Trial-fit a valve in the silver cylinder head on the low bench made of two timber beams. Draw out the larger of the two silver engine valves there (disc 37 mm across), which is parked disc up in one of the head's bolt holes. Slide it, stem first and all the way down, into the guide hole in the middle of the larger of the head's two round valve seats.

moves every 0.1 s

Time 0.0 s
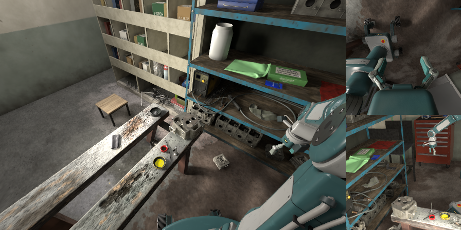C544 R605627331500600500600500507070

R500499499500500500486
R496501503
R491504508
R484508516
R477512523
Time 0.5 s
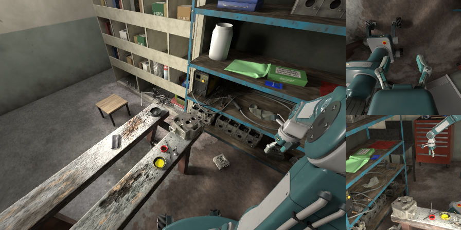C544 R601629335500600500600500507056

R471516529
R467519533
R467519534
R467519534
R466519534
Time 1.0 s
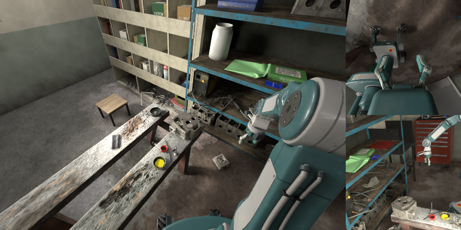C544 R582641354500600500600500507056

R466519534
R466519534
R466519535
R466519535
R466519534
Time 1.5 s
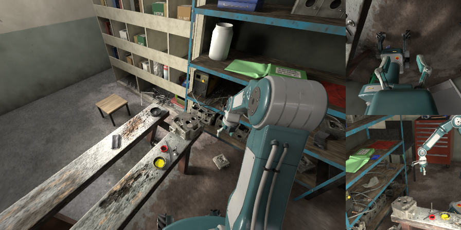C544 R563652373500600500600500507056

R467519534
R467519534
R467519534
R466519535
R466519535
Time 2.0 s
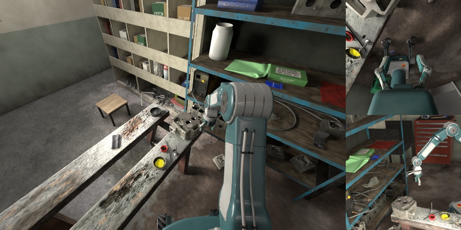C544 R545664392500600500600500507056

R467519535
R469519533
R471517531
R476513525
R483509518
